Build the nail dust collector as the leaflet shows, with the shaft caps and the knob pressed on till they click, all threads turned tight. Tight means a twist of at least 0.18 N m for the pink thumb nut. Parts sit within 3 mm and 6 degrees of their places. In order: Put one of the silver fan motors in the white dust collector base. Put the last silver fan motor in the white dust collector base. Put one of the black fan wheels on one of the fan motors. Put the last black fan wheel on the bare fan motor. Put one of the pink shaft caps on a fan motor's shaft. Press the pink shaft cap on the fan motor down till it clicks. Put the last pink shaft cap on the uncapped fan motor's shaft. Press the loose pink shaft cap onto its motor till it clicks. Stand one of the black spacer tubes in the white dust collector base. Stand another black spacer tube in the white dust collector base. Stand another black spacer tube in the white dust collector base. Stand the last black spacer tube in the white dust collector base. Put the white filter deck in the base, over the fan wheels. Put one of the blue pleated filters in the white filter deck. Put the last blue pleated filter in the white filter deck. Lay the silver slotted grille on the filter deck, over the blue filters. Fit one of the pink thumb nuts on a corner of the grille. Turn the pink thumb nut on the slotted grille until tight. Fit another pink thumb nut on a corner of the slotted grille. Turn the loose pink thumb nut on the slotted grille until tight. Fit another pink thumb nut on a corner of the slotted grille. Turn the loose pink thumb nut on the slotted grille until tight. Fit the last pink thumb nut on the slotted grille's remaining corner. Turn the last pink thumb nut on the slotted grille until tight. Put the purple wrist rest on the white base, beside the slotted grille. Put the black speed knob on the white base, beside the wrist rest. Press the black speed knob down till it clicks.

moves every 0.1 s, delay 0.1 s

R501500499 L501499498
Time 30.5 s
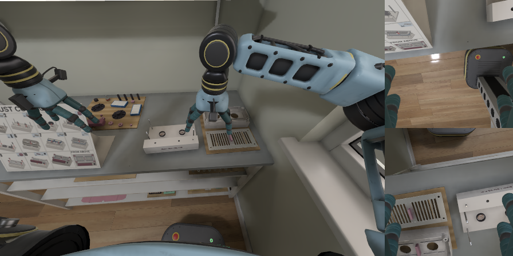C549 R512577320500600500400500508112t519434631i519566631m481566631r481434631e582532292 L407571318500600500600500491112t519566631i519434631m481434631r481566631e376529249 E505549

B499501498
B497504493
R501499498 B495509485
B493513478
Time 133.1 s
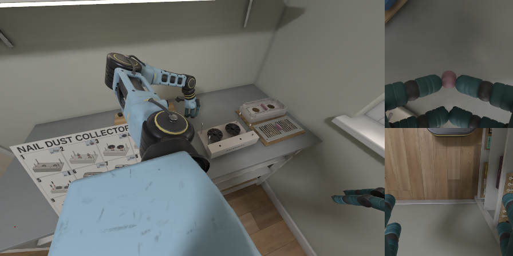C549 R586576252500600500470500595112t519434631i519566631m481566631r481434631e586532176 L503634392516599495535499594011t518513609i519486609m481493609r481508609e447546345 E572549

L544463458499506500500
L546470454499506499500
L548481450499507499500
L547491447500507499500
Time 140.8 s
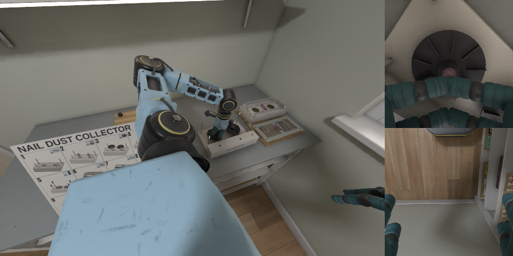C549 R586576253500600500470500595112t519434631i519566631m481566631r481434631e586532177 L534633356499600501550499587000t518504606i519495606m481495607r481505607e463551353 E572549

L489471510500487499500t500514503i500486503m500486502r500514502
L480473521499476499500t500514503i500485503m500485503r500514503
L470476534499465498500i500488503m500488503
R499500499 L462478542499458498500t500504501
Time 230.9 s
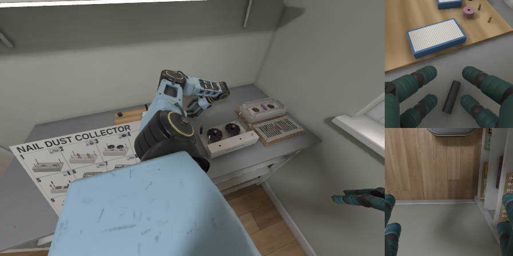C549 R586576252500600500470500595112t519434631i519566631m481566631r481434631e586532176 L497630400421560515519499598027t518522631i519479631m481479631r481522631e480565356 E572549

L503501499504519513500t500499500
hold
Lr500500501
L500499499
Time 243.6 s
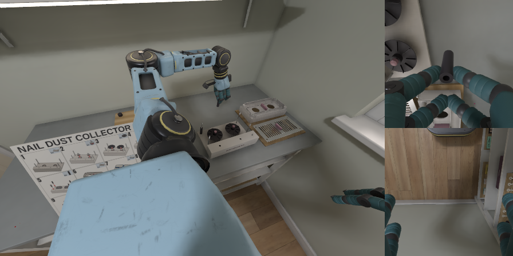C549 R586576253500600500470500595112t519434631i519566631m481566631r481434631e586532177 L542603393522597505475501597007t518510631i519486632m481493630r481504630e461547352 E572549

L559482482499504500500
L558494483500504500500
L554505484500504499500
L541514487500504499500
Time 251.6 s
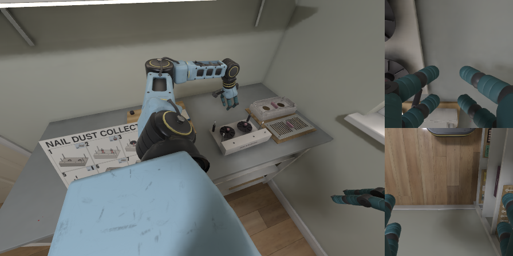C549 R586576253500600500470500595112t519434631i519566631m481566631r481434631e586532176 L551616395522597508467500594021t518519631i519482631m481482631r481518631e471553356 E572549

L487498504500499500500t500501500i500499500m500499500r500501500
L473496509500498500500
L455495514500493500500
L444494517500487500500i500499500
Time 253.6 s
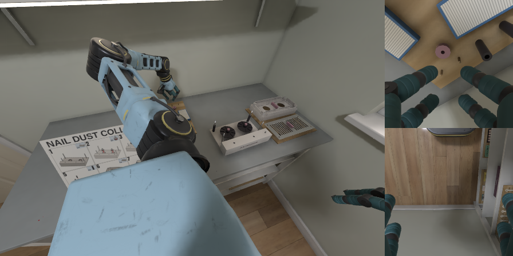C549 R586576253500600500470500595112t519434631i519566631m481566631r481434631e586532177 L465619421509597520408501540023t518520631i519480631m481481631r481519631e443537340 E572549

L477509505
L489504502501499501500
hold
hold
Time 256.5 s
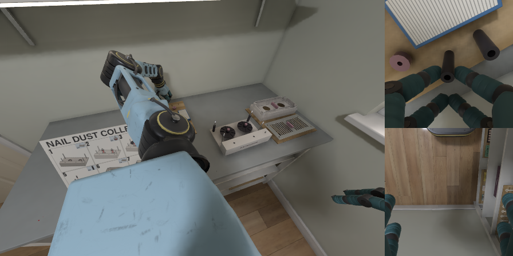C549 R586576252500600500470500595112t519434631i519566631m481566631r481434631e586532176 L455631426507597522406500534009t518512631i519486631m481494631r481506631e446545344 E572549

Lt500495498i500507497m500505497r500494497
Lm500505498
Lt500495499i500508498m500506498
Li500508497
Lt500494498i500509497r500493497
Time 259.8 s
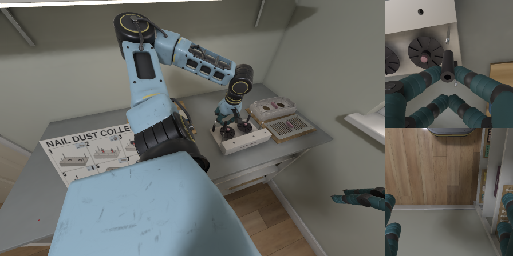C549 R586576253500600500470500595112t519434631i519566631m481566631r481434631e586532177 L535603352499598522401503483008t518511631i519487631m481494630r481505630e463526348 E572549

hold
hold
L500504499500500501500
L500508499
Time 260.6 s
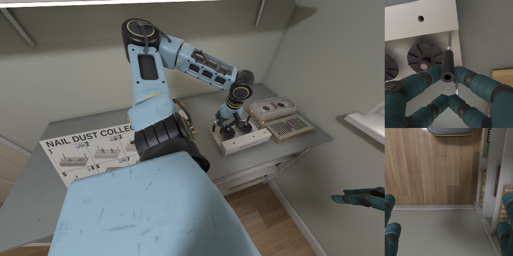C549 R586576253500600500470500595112t519434631i519566631m481566631r481434631e586532177 L536607351498598521402502483008t518511631i519487631m481494630r481505630e465529350 E572549

L499508499
L499507498
hold
L499502499
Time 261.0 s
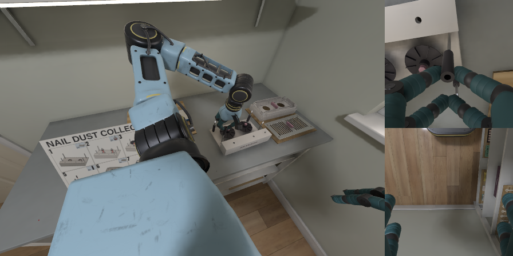C549 R586576253500600500470500595112t519434631i519566631m481566631r481434631e586532177 L536610351498598521401501483008t518511631i519487631m481494630r481505630e466530350 E572549

hold
hold
hold
L499505499
L499512499
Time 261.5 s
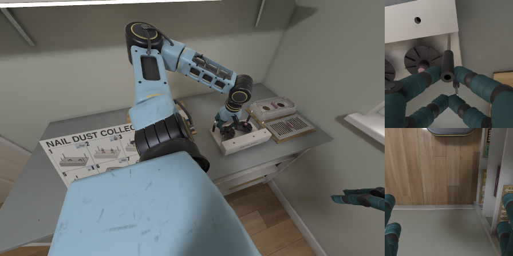C549 R586576253500600500470500595112t519434631i519566631m481566631r481434631e586532177 L536610352498598521401501483008t518511631i519487631m481494630r481505630e466530351 E572549

L499521499
L500526499
L499530498
L499531498
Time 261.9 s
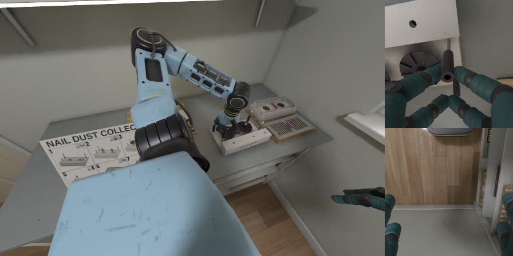C549 R586576253500600500470500595112t519434631i519566631m481566631r481434631e586532177 L536619352498598521402501483008t518511631i519487631m481494630r481505630e468535353 E572549

L499530499
L499527499
L499521499
L499515499
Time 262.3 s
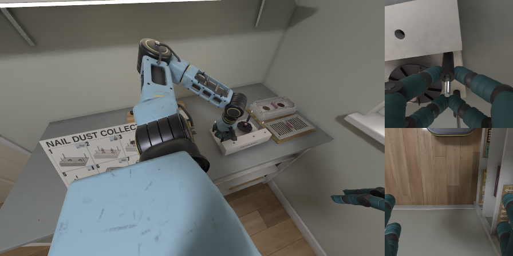C549 R586576253500600500470500595112t519434631i519566631m481566631r481434631e586532177 L536627352498598521402501483008t518511631i519487631m481494630r481505630e469540354 E572549

hold
L499503498
hold
hold
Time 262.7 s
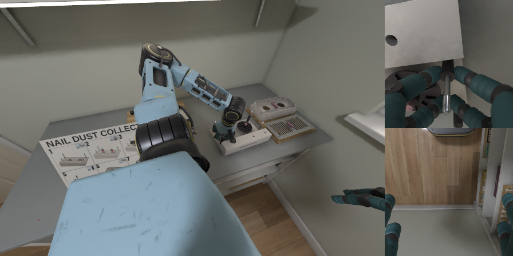C549 R586576253500600500470500595112t519434631i519566631m481566631r481434631e586532177 L536630352498598521402501483008t518511631i519487631m481494630r481505630e470543355 E572549

hold
Lt500495498i500507497m500506497r500494497
Lt500501500i500501500m500501500r500501500
Lt500502500i500498500m500498500r500502500
Lt500504500i500496500m500496500r500504500
Lt500507500i500493500m500490500r500510500
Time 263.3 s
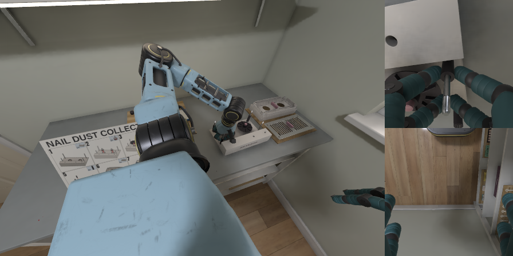C549 R586576253500600500470500595112t519434631i519566631m481566631r481434631e586532177 L536630352498598521402501483011t518513631i519485631m481493630r481508631e470543355 E572549

Lt500507500i500493500m500490501
Lt500504500i500498500r500508501
Li500501500
L499492499t500499500
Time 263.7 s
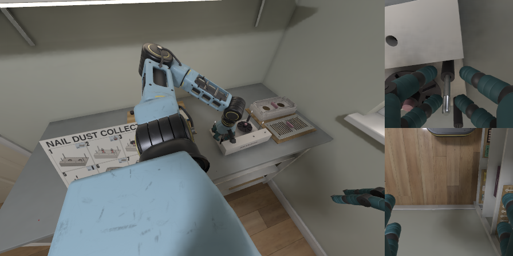C549 R586576253500600500470500595112t519434631i519566631m481566631r481434631e586532177 L536630352498598521402501483024t518519631i519479631m481484631r481516631e470543355 E572549

L499478499m500498500r500502500
L499465499t500501500i500499500m500498500r500502500
L498459500t500501500i500499500m500498500r500502500
L493462508
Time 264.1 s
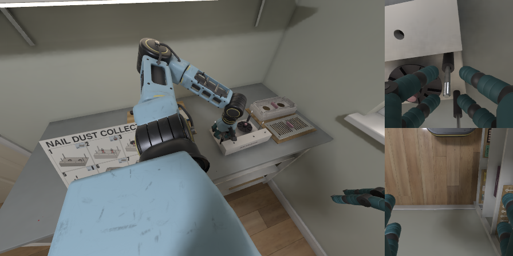C549 R586576253500600500470500595112t519434631i519566631m481566631r481434631e586532177 L536623352498598521401502483022t518519631i519481631m481481631r481518631e468536353 E572549

L484470522499500500500
L475477537
L466482548
L461484553499500500500
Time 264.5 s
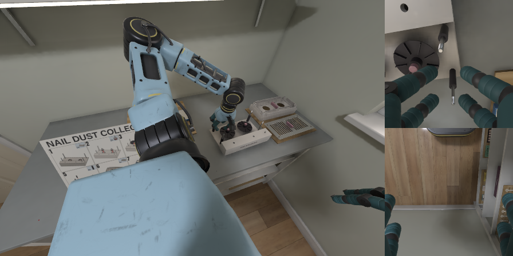C549 R586576253500600500470500595112t519434631i519566631m481566631r481434631e586532177 L531614360498598520401502483023t518520631i519480631m481481631r481519631e462524347 E572549

L458486556499500501500
L457488556
L455490555499499501500
L451493553
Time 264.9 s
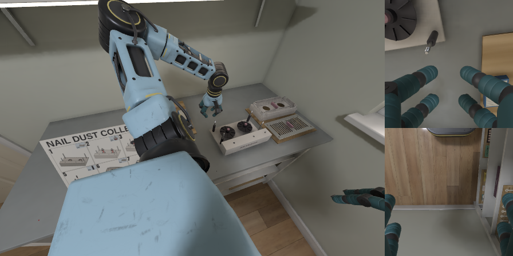C549 R586576253500600500470500595112t519434631i519566631m481566631r481434631e586532177 L518609378498598519401501483023t518520631i519480631m481481631r481519631e456519341 E572549

L448497550499500500500
L444501545499500500500
L441505540
L438509535
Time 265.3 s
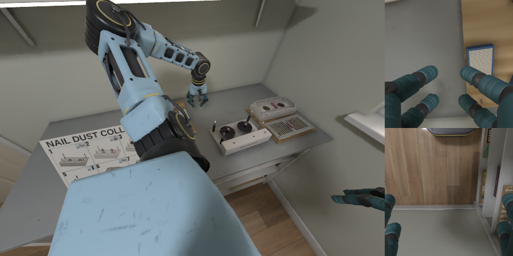C549 R586576253500600500470500595112t519434631i519566631m481566631r481434631e586532177 L503609393498599517401501483023t518520631i519480631m481481631r481519631e452520339 E572549

L436512531500500501500
L434513527499500501500
L434514525
L434515524499500501500
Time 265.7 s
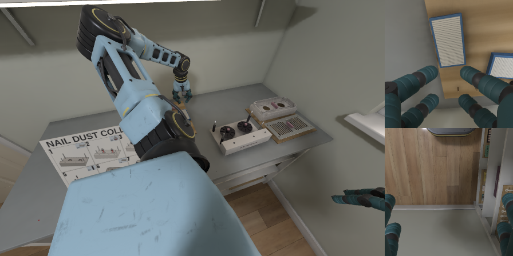C549 R586576253500600500470500595112t519434631i519566631m481566631r481434631e586532177 L480613406499599515402501483023t518520631i519480631m481481631r481519631e446524337 E572549

L434515524
L434515525499500501500
L435515526
L443516524
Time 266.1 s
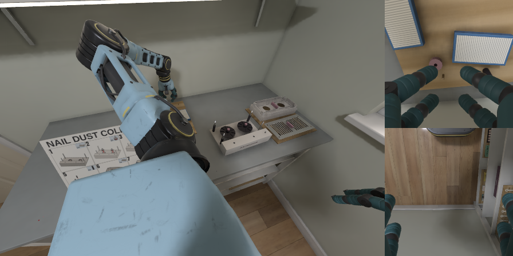C549 R586576253500600500470500595112t519434631i519566631m481566631r481434631e586532177 L461617413499599514401501483023t518520631i519480631m481481631r481519631e444529338 E572549

L454516519
L469513513
hold
hold
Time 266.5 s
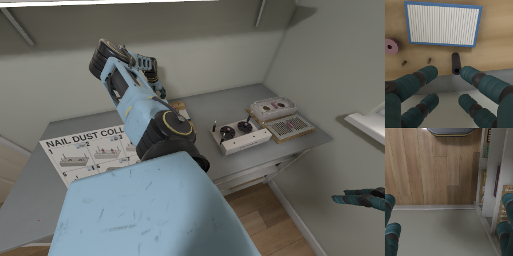C549 R586576252500600500470500595112t519434631i519566631m481566631r481434631e587532176 L444623420499599513401501483023t518520631i519480631m481481631r481519631e445539342 E572549

hold
hold
hold
L498508503
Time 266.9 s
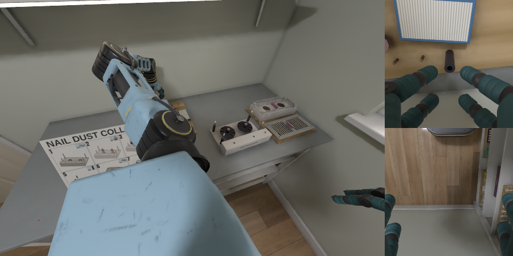C549 R586576252500600500470500595112t519434631i519566631m481566631r481434631e586532176 L443623421498599514401500483023t518520631i519480631m481481631r481519631e445540343 E572549

L497516506
L498521506
L499519504
L499512501
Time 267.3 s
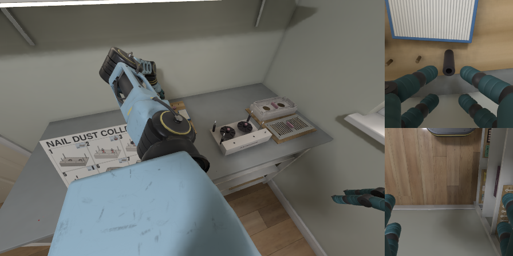C549 R586576253500600500470500595112t519434631i519566631m481566631r481434631e586532176 L442629423498599513401500483023t518520631i519480631m481481631r481519631e447543345 E572549

hold
L499501498
hold
hold
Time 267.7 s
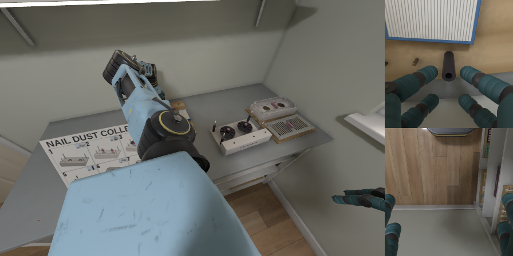C549 R586576252500600500470500595112t519434631i519566631m481566631r481434631e586532176 L442631424498599514401500483023t518520631i519480631m481481631r481519631e448545346 E572549

hold
Lt500495500i500505500m500506500r500495500
hold
Lt500495500i500505500r500495500
Lt500495500i500505500m500506500r500494500
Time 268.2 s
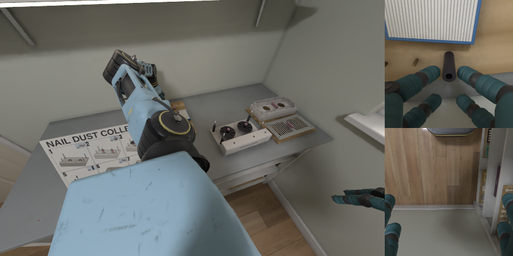C549 R586576252500600500470500595112t519434631i519566631m481566631r481434631e586532176 L442631424498599514401500483016t518516631i519484631m481485631r481516631e448545346 E572549

Lt500495500i500505500m500506500r500495500
Lt500495500i500505500m500506500r500495500
Lt500500499i500500499m500506500r500494500
Lm500506500r500495500
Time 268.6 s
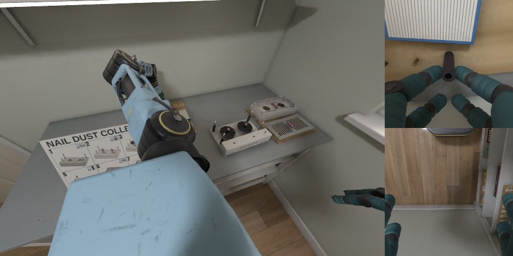C549 R586576253500600500470500595112t519434631i519566631m481566631r481434631e586532176 L442631424498599514401500483010t518512632i519486632m481492631r481510631e448545346 E572549

Lt500501499i500500499r500494500
Lt500495499i500508498m500504498r500496498
Lt500491498i500513496m500509495r500491495
Lt500488496i500517493m500514492r500487492
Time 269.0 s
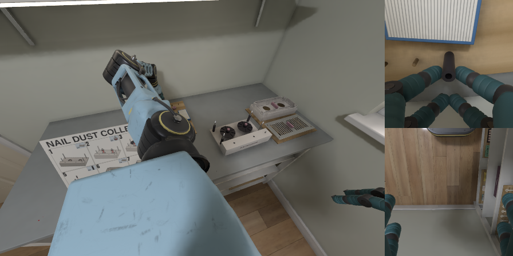C549 R586576252500600500470500595112t519434631i519566631m481566631r481434631e586532176 L442631424498599514401500483009t518512631i519487631m481494632r481507632e448545346 E572549

hold
Lt500492497i500513495m500511495r500489495
Lt500495498i500508497m500506497r500494497
Lt500496499i500507498m500505498r500495498
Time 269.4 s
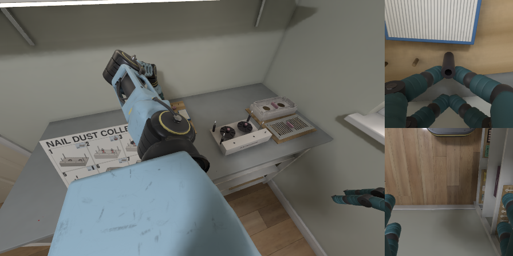C549 R586576252500600500470500595112t519434631i519566631m481566631r481434631e586532176 L442631424498599514401500483005t518510631i519489631m481495631r481506630e448545346 E572549

hold
hold
L500486498
L502474498
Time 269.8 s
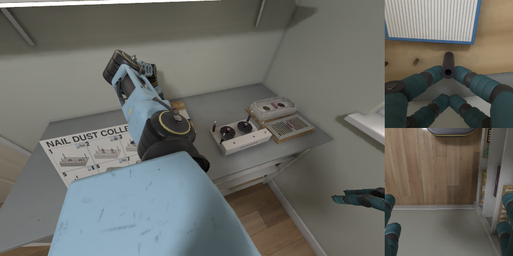C549 R586576252500600500470500595112t519434631i519566631m481566631r481434631e586532176 L442631424498599514401500483006t518510631i519488631m481495631r481507631e448545346 E572549

L509466494500502500500e494478492
L519468488500504500500t500495498i500508497m500506497
L533477481500506500500t500494497i500510496m500508496r500493496
L542487477500508500500t500493497i500511495m500509495r500491496
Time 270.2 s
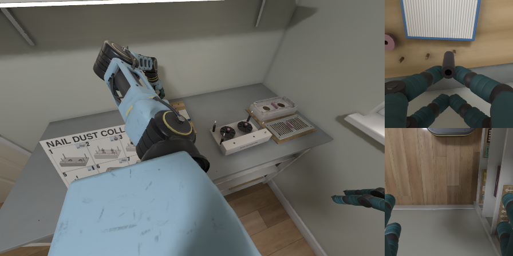C549 R586576252500600500470500595112t519434631i519566631m481566631r481434631e587532176 L446621421498599514401500485006t518510631i519488631m481495631r481507631e446539343 E572549

L543496477500508500500t500492497i500513495m500510495r500490495
L537501480500506500500t500492497i500514494m500511494r500488495
L524502486t500491496i500515493m500513493r500487493
hold
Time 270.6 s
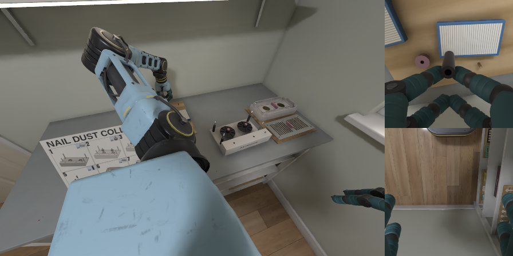C549 R586576253500600500470500595112t519434631i519566631m481566631r481434631e586532177 L459620415498599515400499493005t518510631i519489631m481495630r481507630e444532340 E572549

L504500496t500494498i500511496m500508496r500492496
L501500498499501499500t500497499i500507498m500504498r500495498
L500499498
Lm500505498
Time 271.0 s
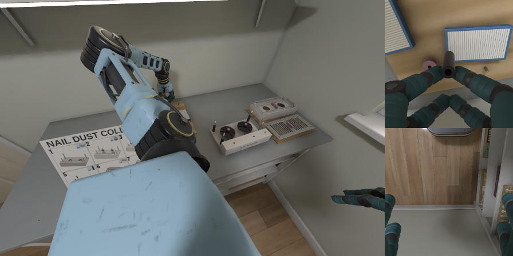C549 R586576253500600500470500595112t519434631i519566631m481566631r481434631e586532177 L461620414499599514400499494005t518510631i519488631m481495630r481507630e445531339 E572549

Lt500496498
B502500500
B509499500
B518497500
B527495500
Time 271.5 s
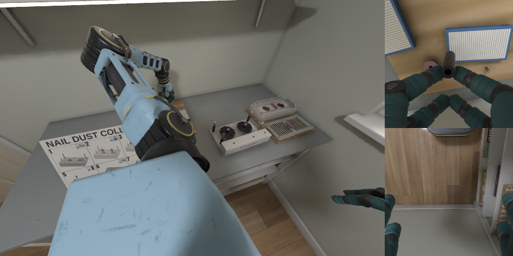C549 R586576253500600500470500595112t519434631i519566631m481566631r481434631e588532177 L462620414499599514400500494006t518510631i519488631m481494631r481507630e446531340 E572549

B536494499
B544493499
B550492499
B554492499
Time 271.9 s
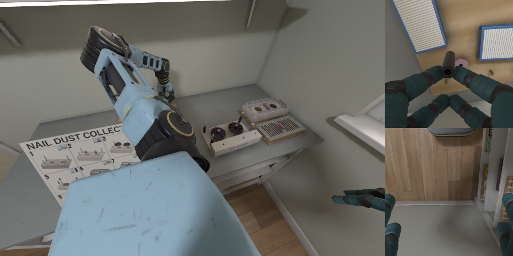C549 R586576252500600500470500595112t519434631i519566631m481566631r481434631e587532177 L461620414499599514400500494006t518510631i519488631m481494631r481507630e445531340 E572549

B557491499
B559491499
L499499499501500500500 B560491499
B559491499
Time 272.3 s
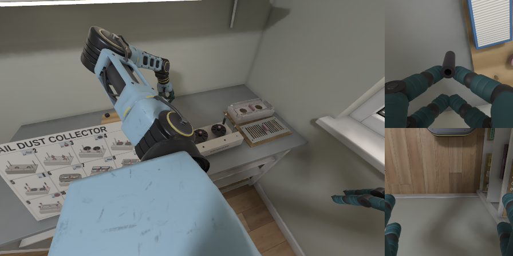C549 R586576253500600500470500595112t519434631i519566631m481566631r481434631e587532176 L461620414499599513400500494006t518510631i519488631m481494631r481507630e445531339 E572549

B556491500
L499499498 B551491500
B545492499
B538494499
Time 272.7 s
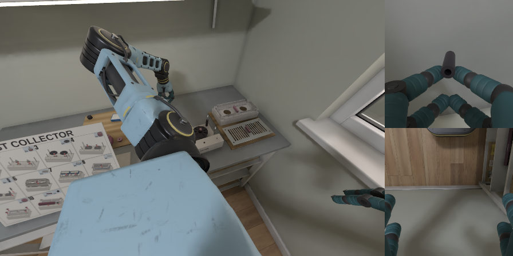C549 R586576252500600500470500595112t519434631i519566631m481566631r481434631e586532176 L460620414499599514400499494006t518510631i519488631m481494631r481507630e443531339 E572549

B530496500
B521497500
B512498500
hold
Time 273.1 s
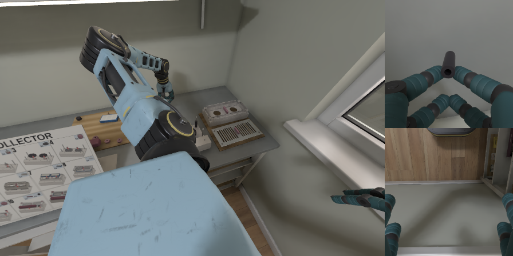C549 R585576253500600500470500595112t519434631i519566631m481566631r481434631e585532176 L460620414499599514400499494006t518510631i519488631m481494631r481507630e443531339 E572549

hold
hold
hold
hold
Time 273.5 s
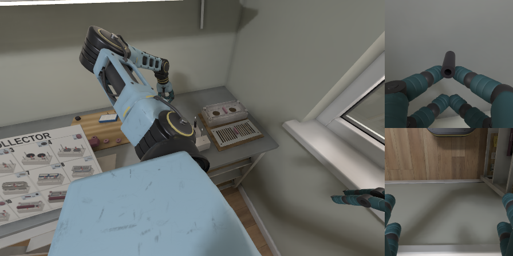C549 R586576253500600500470500595112t519434631i519566631m481566631r481434631e587532177 L461620414499599514400500494006t518510631i519488631m481494631r481507630e445531339 E572549

hold
hold
hold
hold
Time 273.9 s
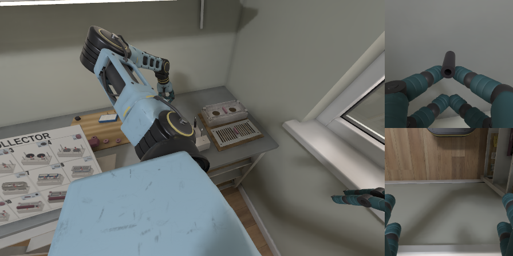C549 R586576253500600500470500595112t519434631i519566631m481566631r481434631e586532176 L461620414499599514400500494006t518510631i519488631m481494631r481507630e444531339 E572549

hold
hold
L510493491500498500500
L520487483499496499500
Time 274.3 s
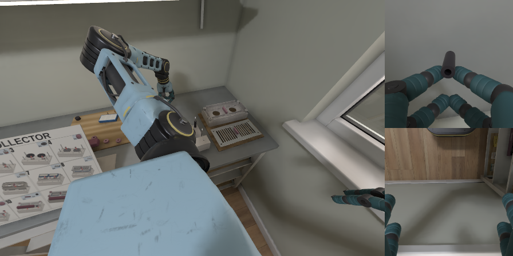C549 R586576253500600500470500595112t519434631i519566631m481566631r481434631e586532176 L461620414499599514400500494006t518510631i519488631m481494631r481507630e444531339 E572549

L532479472499493499500
L539474466498490498500t500496499i500509496m500506497
L545471463498488498500t500495499i500510496m500508497r500493497
L548470463497487497500t500494498i500512495m500509496r500491496
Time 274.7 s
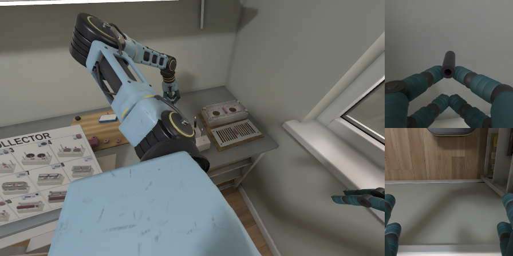C549 R586576253500600500470500595112t519434631i519566631m481566631r481434631e586532177 L474612404499599513401501484006t518511631i519489631m481495630r481507630e444523335 E572549

L549470463497486497500t500492497i500512494m500510495r500490495
L549472461497486497500t500491496i500514493m500511494r500488494
L547475457497486497500t500490496i500515493m500513493r500487494
L545479453497487497500e508481490
